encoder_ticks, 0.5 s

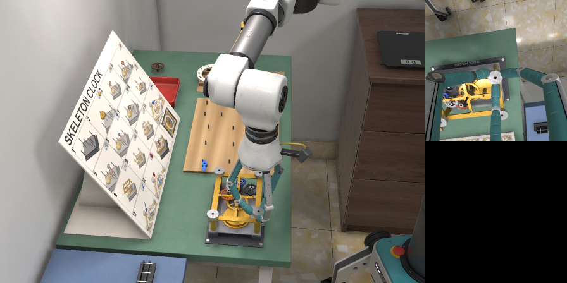R joints 98 -1 -101 61 -81 82 -157, 576 157 86, 0 0 -100, 80 60 0, 18, tips 0 -17 198, 13 7 199, -12 6 198. Torso joints 307. Base. Camera 770 931 946, -10 -76 -65, -99 15 -2
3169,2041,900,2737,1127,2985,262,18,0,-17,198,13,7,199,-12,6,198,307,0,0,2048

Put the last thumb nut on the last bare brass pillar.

3160,2038,904,2720,1133,2992,188,3,0,0,192,-8,-8,189,8,-8,188,307,0,0,2048
